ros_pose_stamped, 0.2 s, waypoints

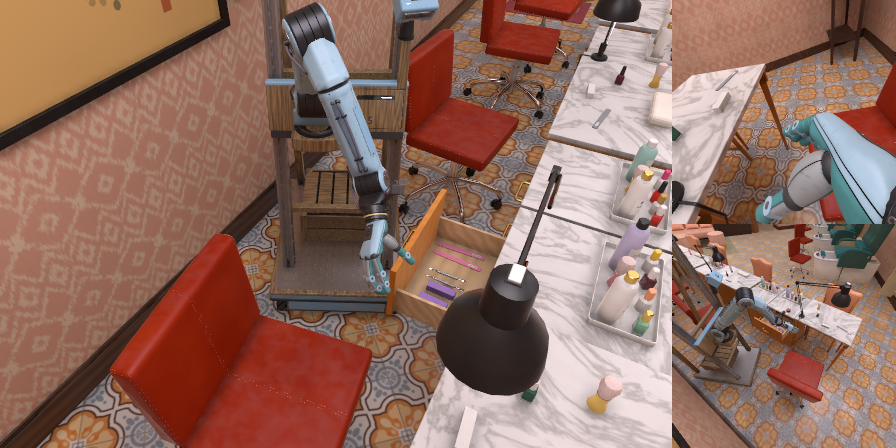R 838 176 319, 41 61 -67, 80 -60 -6, 94, tips 15 -8 124, 21 101 126, 4 101 125, -13 102 122, -27 100 105. Camera 1592 71 1201, -72 -4 -69, -4 100 -1
pose: {position: {x: 0.8376, y: 0.1761, z: 0.3185}, orientation: {x: -0.824, y: -0.398, z: -0.348, w: 0.204}}
gripper: {position: 0.0939}
thumb: {thumb_x: 0.0146, thumb_y: -0.0078, thumb_z: 0.1242}
index: {index_x: 0.0209, index_y: 0.1010, index_z: 0.1258}
middle: {middle_x: 0.0040, middle_y: 0.1013, middle_z: 0.1255}
ring: {ring_x: -0.0126, ring_y: 0.1018, ring_z: 0.1219}
little: {little_x: -0.0274, little_y: 0.0998, little_z: 0.1047}

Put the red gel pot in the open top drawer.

pose: {position: {x: 0.7769, y: 0.3588, z: 0.3056}, orientation: {x: -0.740, y: -0.534, z: -0.324, w: 0.248}}
gripper: {position: 0.0931}
thumb: {thumb_x: 0.0148, thumb_y: -0.0074, thumb_z: 0.1250}
middle: {middle_x: 0.0040, middle_y: 0.1014, middle_z: 0.1255}
ring: {ring_x: -0.0126, ring_y: 0.1020, ring_z: 0.1218}
little: {little_x: -0.0278, little_y: 0.1015, little_z: 0.1044}
